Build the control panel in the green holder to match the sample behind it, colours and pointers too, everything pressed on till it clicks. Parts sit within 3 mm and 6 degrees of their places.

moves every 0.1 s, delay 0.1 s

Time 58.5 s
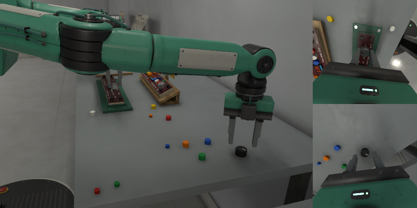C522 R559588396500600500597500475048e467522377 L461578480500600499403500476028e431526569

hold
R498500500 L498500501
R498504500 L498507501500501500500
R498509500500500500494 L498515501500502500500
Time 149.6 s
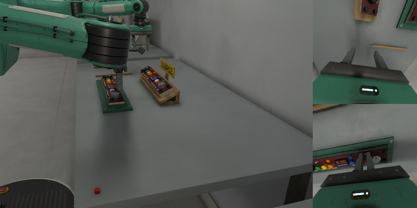C522 R465584491501600500528500404011e472525399 L480565590500600500403500478059e391514619

R499513499
R499509499
hold
hold
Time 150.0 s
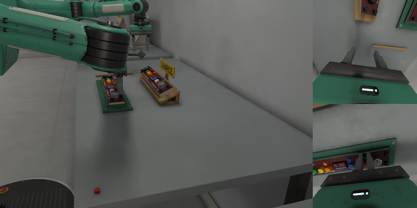C522 R465588491501600500528500404011e472527399 L480565590500600500403500478059e391514619

hold
R499502499
R499500499500500500514
R499500499500500500506
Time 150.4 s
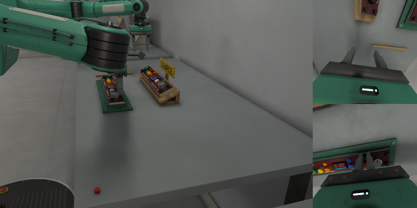C522 R465588491501600500528500404011e472527399 L480565590500600500403500478059e391514619

R499497499
R499483499
R500470498
R500477488
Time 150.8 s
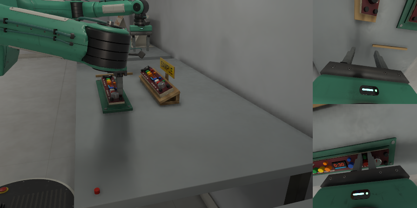C522 R465586491501600500528500404017e472526398 L480565590500600500403500478059e391514619

R500492475500500500513e496493476
R501499460e492494462
R502500451
R501500446
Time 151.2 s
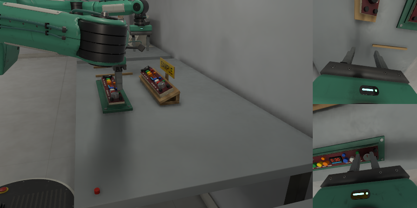C522 R466580482501600500528500404030e471522389 L480565591500600500403500478059e391514619

R501499445
R502500444
R502500444
R502500445
